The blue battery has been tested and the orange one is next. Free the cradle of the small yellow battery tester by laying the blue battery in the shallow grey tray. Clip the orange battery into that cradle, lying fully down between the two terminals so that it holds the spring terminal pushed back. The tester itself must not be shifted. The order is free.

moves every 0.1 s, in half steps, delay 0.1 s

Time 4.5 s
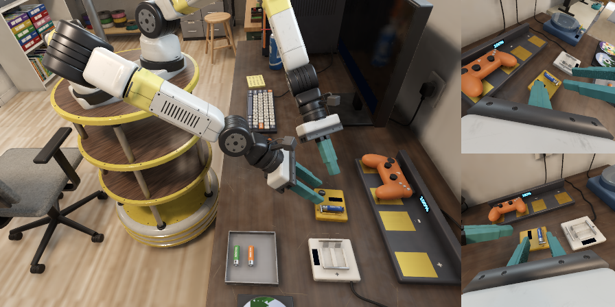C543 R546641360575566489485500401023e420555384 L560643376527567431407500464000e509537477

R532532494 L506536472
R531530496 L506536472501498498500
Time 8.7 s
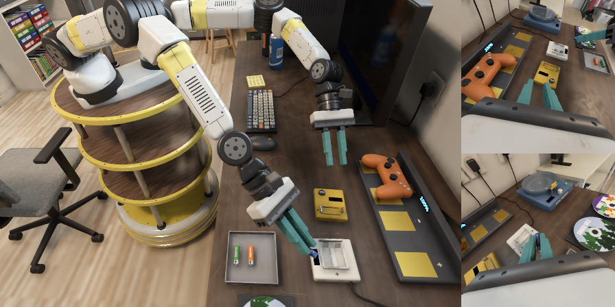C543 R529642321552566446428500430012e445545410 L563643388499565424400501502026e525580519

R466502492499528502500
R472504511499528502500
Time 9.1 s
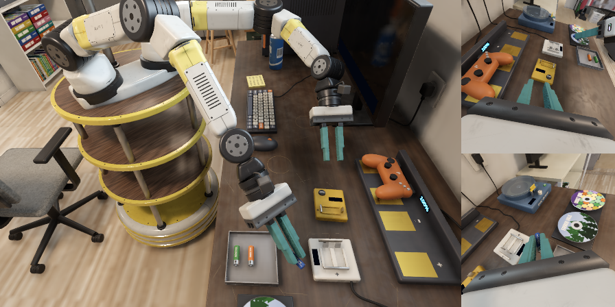C543 R523642320540566436415500447012e452546422 L562643390497564423400500504026e525581520

R474504531498528499500
R474504531499528502500e521512541
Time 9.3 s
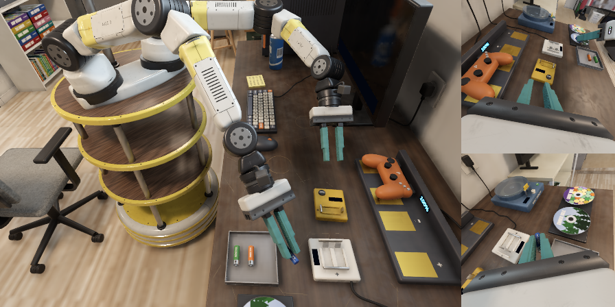C543 R520643323533566432410500456012e456547430 L562643390497564423400500504026e525581520

R473506532499530502500e514508531 L496498499
R476504532500528500500e511508526
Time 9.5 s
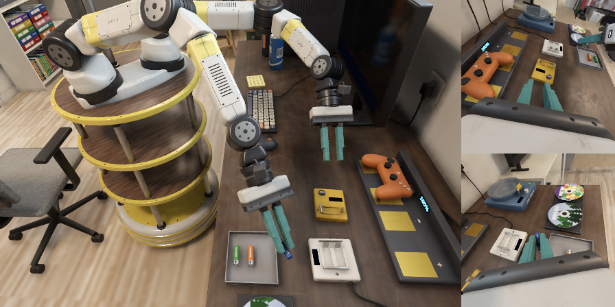C543 R517644326525566429406499466012e458548434 L562643390497564423400500504026e525581520

R474506531500528500500e508506519
R473506532500528500500e506504512
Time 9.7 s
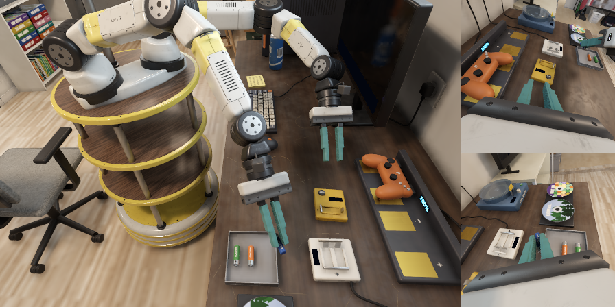C543 R515644330518565427403500476012e459548437 L562643390497564423400500504026e525581520

R475506533500528500500
R476504532500526500500
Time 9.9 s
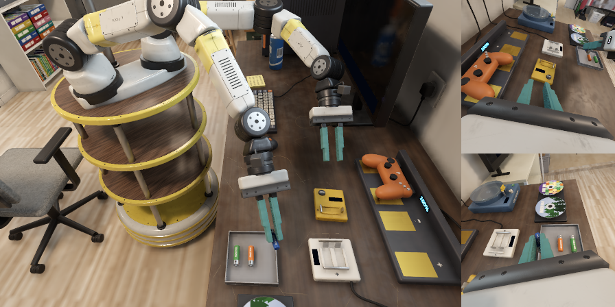C543 R512645333510565425401500487012e460548439 L562643390497564423400500504026e525581520

R475504529500524500500
R480502523500520500500e501506496 L497498500500502500500
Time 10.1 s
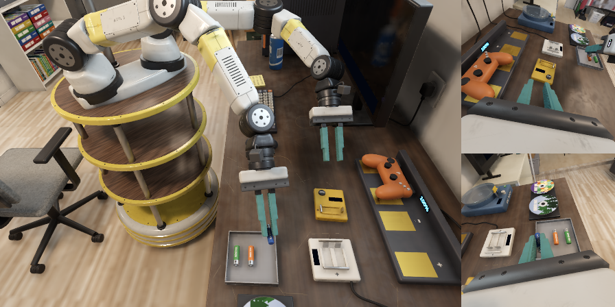C543 R510646336503565424400500496012e460548441 L562643390497564423400500504026e525581520

R488500516500514500500e497504488
R492500507 L497498500500500500500
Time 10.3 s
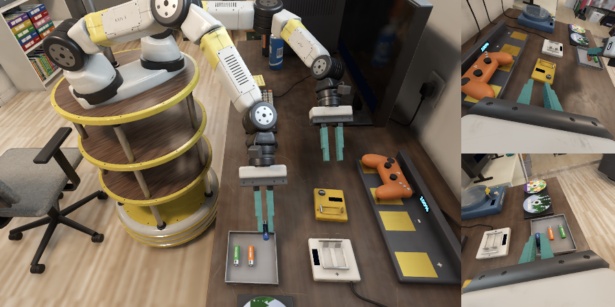C543 R508646339497565424400500503012e460548441 L562643390497564423400500505026e525581520

hold
hold
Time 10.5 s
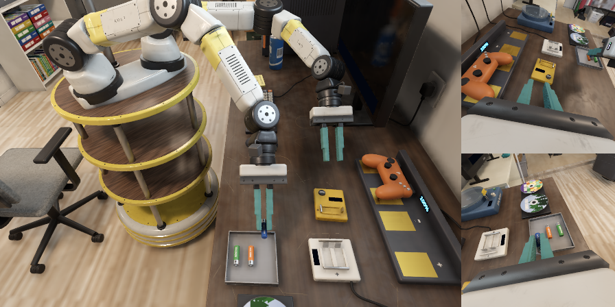C543 R508646339496565424400500505012e460548441 L562643390497564423400500505026e525581520

hold
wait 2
R495498496
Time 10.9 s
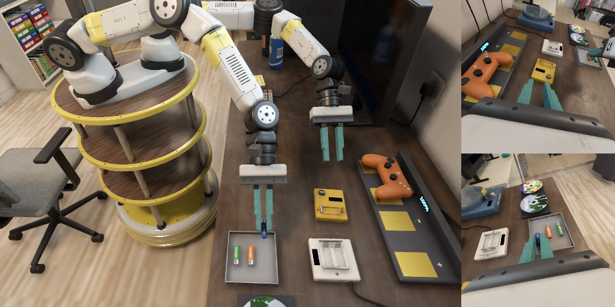C543 R508646339496565424400500505012e460548441 L562643390497564423400500504026e525581520

hold
R497496498
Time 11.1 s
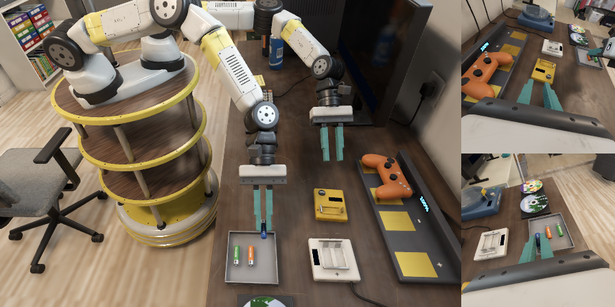C543 R508646339496565424400500505012e460548440 L562643390497564423400500504026e525581520

hold
R497498500
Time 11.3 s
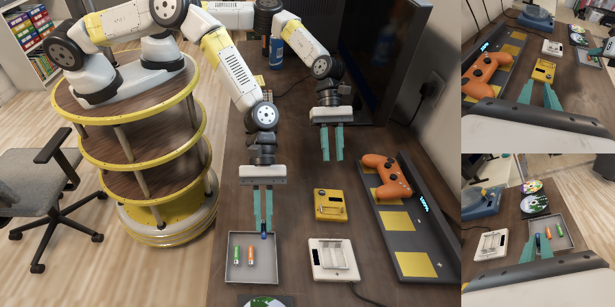C543 R508646339496565424400500505012e460548440 L562643390497564423400500504026e525581520

R498500499
R498500493
